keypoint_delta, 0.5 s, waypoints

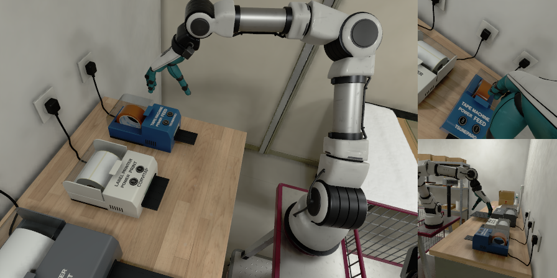R -57 492 631, 20 98 -5, -95 20 23, 96, tips 15 -13 123, 21 106 124, 4 106 125, -13 106 121. Camera 1620, 10 74 67, 99 -13 0

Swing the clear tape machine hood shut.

done
